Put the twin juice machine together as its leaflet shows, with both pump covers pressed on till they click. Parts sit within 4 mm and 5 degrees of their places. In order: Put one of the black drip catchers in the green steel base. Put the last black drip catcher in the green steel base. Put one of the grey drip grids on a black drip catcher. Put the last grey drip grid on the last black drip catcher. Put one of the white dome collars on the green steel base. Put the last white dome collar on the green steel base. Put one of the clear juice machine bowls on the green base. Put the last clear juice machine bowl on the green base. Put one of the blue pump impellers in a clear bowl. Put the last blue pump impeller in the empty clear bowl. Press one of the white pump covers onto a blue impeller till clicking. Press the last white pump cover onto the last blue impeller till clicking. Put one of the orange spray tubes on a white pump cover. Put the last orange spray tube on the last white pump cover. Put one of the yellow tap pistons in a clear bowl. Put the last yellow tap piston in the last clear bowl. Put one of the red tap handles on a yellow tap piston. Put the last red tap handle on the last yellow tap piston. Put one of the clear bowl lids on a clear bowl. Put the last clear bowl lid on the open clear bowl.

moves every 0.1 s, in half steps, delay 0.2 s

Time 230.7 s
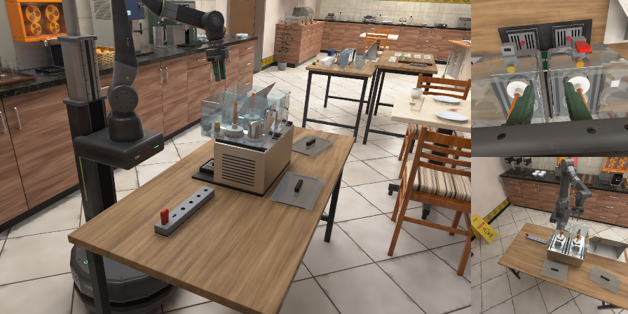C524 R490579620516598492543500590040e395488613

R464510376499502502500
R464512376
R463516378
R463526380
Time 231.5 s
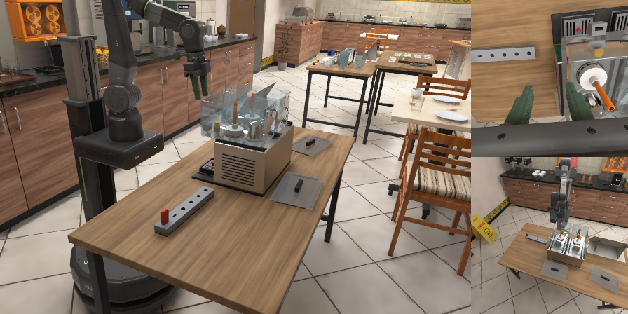C524 R473587565515599493544500590043e394488609

R470582402498502499500
R472586406
R471586408
R471586408
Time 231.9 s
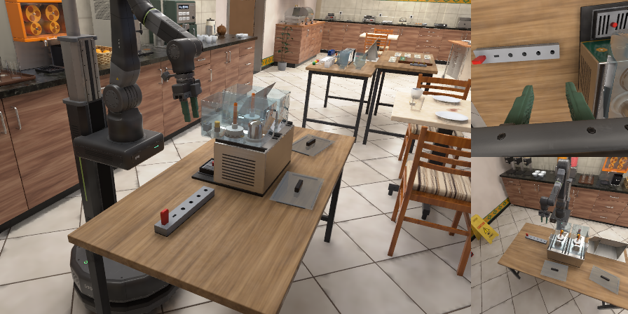C524 R467603543516598493545499589043e407490599

R471586408499502502500
R470588409
R471588408
R470586409
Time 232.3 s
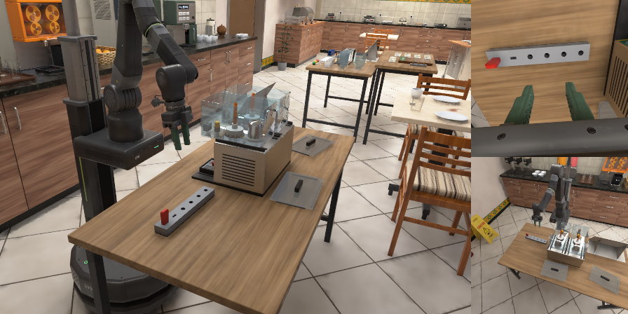C524 R461621523515599493546499589043e420497580

R472586410
R471584412
R473580416498502499500
R477566434
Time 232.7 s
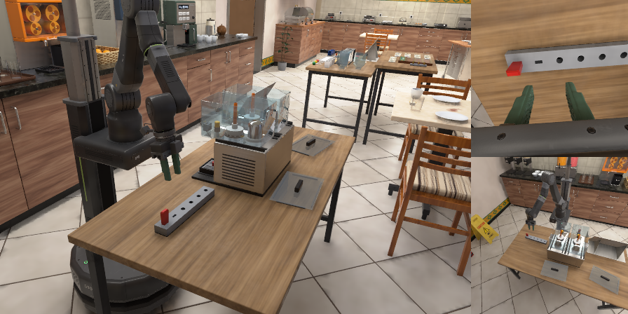C524 R456639504515599493546499589043e427510559

R484546453
R491524477
R496508495
hold
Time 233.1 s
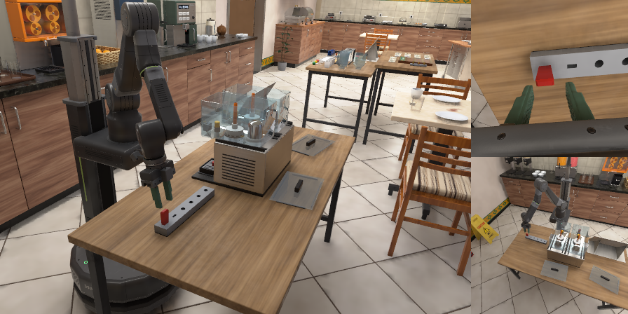C524 R452651491516598493546499589043e429518548

hold
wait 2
R499498504
hold
R499496504
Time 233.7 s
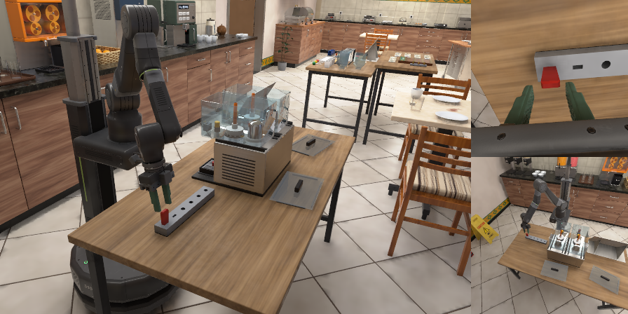C524 R451652490516598492546500589043e429519547

hold
hold
R501516503
R501532503
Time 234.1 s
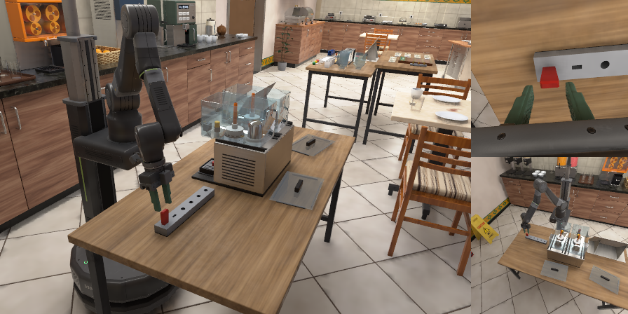C524 R451652490516598492546500589043e429518547

R501536503
R499528502
R499516502
hold
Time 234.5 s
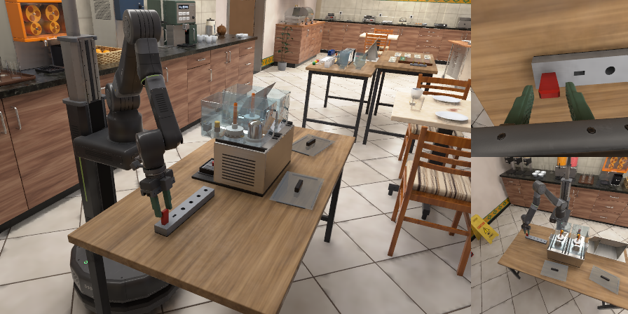C524 R452658490516598492546500589043e431522545

hold
R499498502500500500460
R499498502500500500460
R499498502500500500460
hold
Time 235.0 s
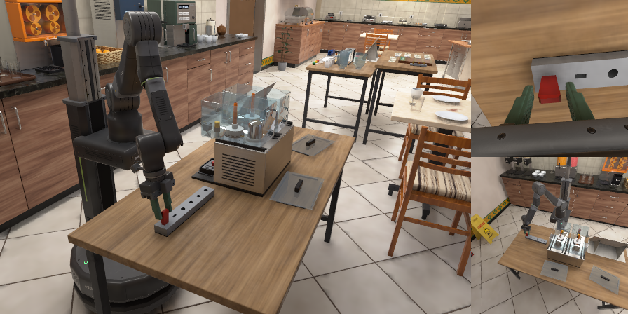C524 R452660490516598492546500589043e432523543

R499498504500500500468
hold
hold
R499498502
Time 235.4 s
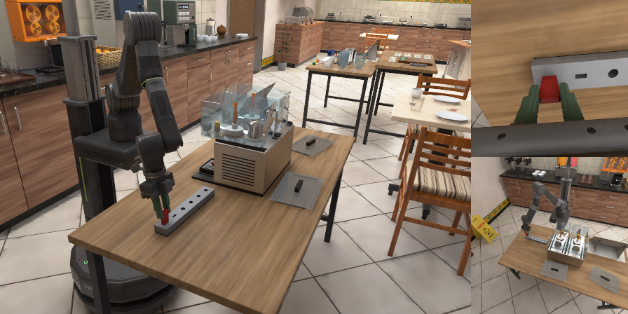C524 R452660490516598492546500589027e432523543

hold
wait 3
R499464502
R499430504
R502412511
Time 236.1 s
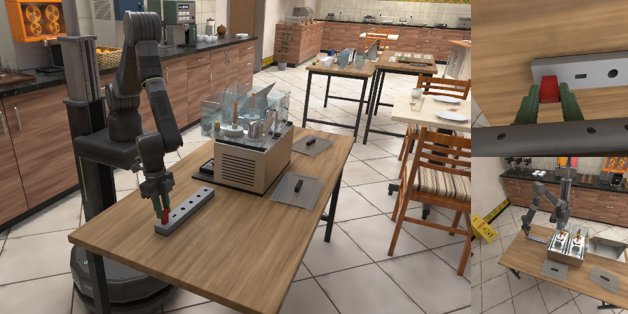C524 R452658490515599493546499589027e431522545

R504412519
R508406534
R511400551
R514398565
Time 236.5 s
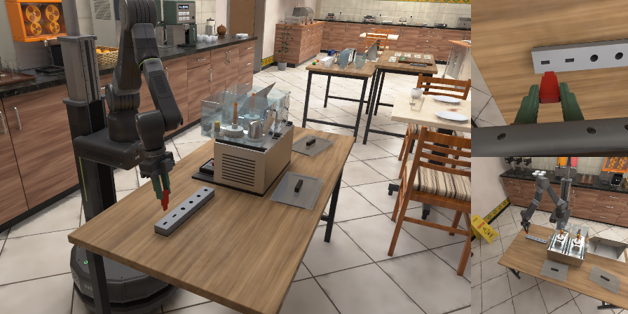C524 R453638494516598492546500589027e425510557

R517400575500498500500
R518400580
R518400580
R518402580
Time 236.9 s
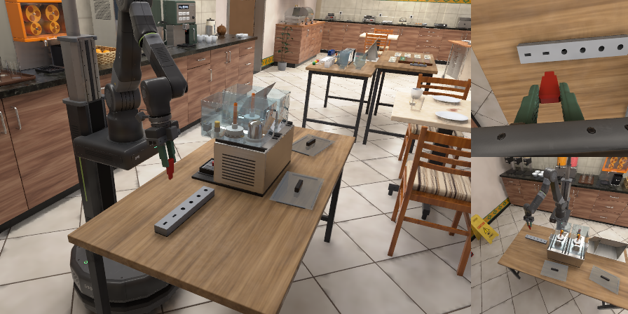C524 R456616509516598492546500589027e417497577

R518402580
R518400580
R520402581500498500500
R520406584
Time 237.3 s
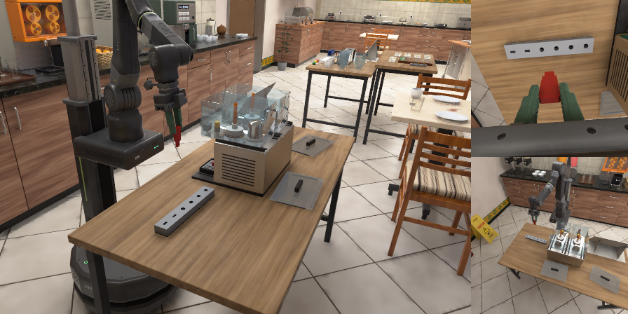C524 R459598524515598492546500589027e408491592

R522412588
R524422596
R527436606503498499500
R529452614
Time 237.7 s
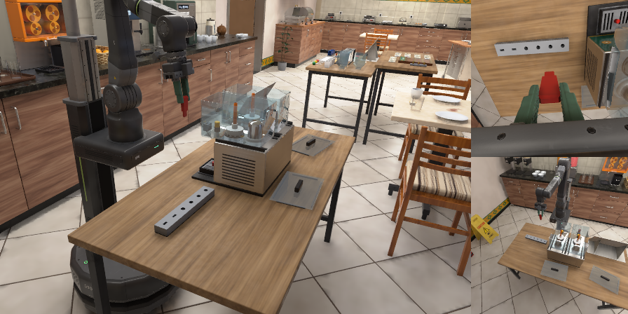C524 R464576546515598491545501589027e391488610

R530466620
R530480622
R531490625503498499500
R532502624
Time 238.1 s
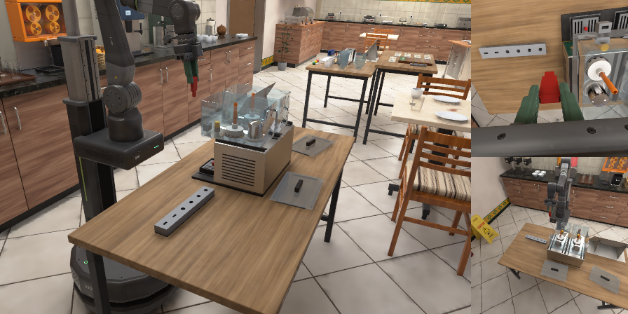C524 R470568571515598491544501590027e379489614

R531518618503498499500
R525542597
R518566573
R513586545
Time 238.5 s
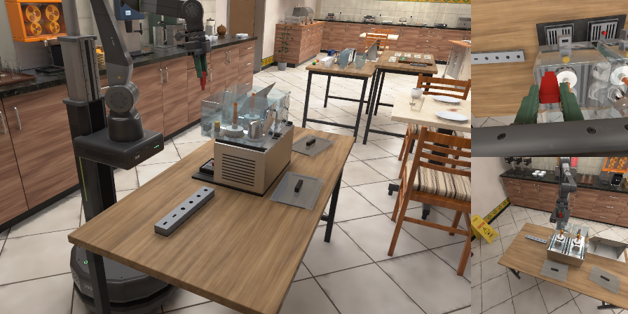C524 R476572595515598492543501590027e378489610

R507594524500498500500
R505596511
R501592503
R500574500
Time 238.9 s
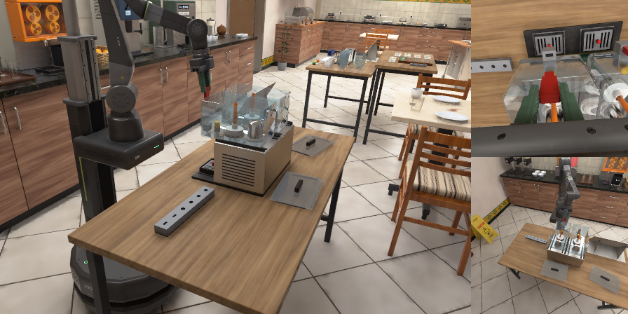C524 R477588602515598492543501590027e385488610

R500550500
R498524499
R498506499
hold
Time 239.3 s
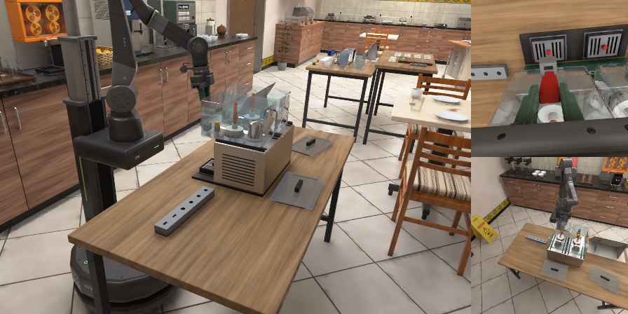C524 R477603602516598492543500590027e395488612

hold
R500500500
hold
R499502497
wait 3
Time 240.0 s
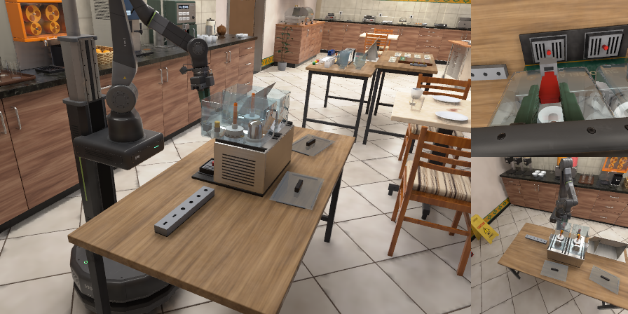C524 R477603602516598492543500590027e396488612

R500502500
R500506500
R500510500
R500510500
R500510500
R498510499
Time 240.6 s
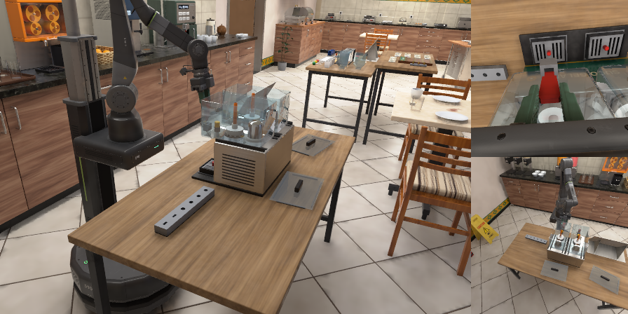C524 R477605602515598492543501590027e397489612

R498512499
R498512499
R500510500500502500500
R500510500
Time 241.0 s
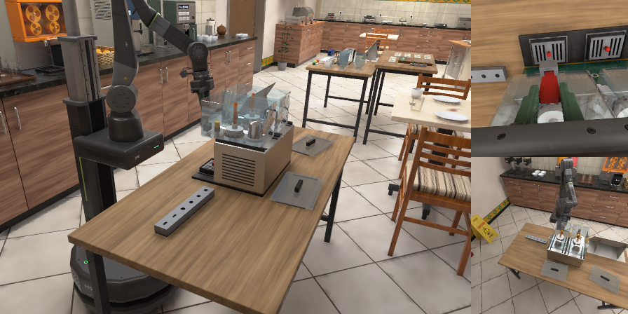C524 R477607602516598492543500590027e399489612

R500512500
R500512500
R498510499
R498510499
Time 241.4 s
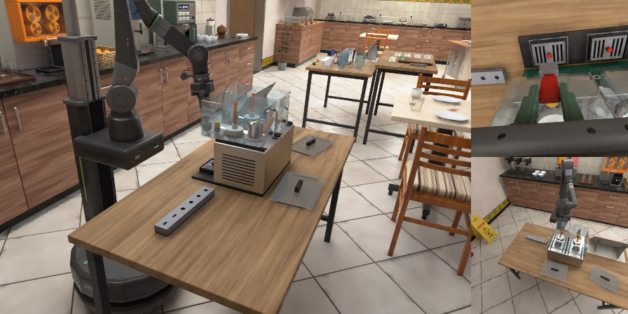C524 R477610602515598492543501590027e402489613

R500510500
R500506500
hold
hold
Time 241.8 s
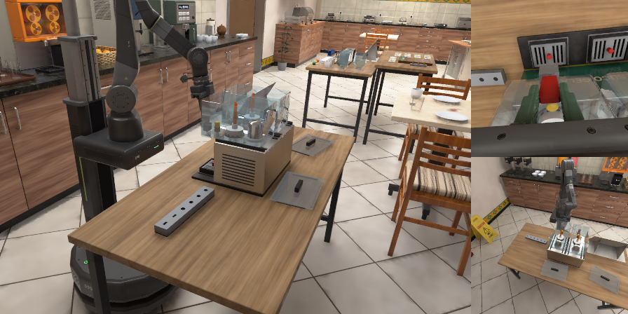C524 R477612602515598492543501590027e403489613

R498502499
R498502499500500500512
hold
hold
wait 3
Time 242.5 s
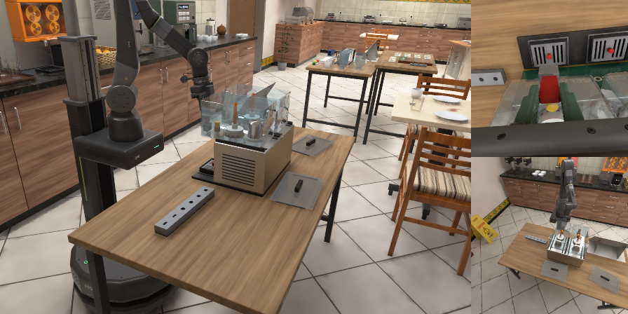C524 R477612602516598492543501590027e403489613

hold
hold
R500464500
R498426499
R495398494500502500500
